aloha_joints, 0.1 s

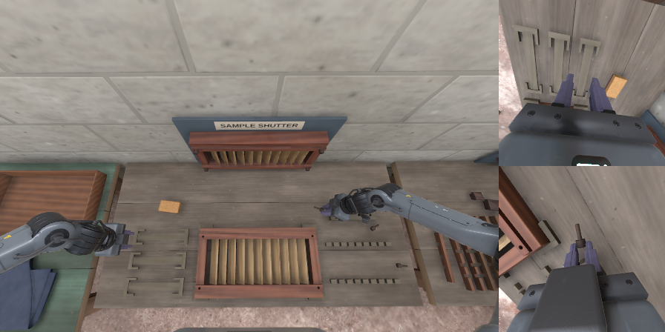R joints 50 59 -102 87 -34 -1 44, 352 -330 59, 1 31 -95, 92 -37 -11, 16. L joints 36 87 -83 119 -48 -24 23, 232 435 172, 0 2 -100, 100 -1 0, 32. Torso joints 635. Base. Head 0 69. Camera 216 0 942, 36 0 -93, 0 -100 0
[0.620, 1.520, -1.448, 2.079, -0.836, -0.419, 0.394, 0.34, 0.868, 1.028, -1.776, 1.517, -0.602, -0.013, 0.774, 0.17, 0.635, 0.000, 0.000, 0.000, -0.002, 1.200]

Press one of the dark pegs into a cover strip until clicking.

[0.617, 1.514, -1.451, 2.072, -0.830, -0.421, 0.390, 0.34, 0.895, 0.999, -1.781, 1.488, -0.688, 0.033, 0.921, 0.00, 0.638, 0.000, 0.000, 0.000, -0.001, 1.200]
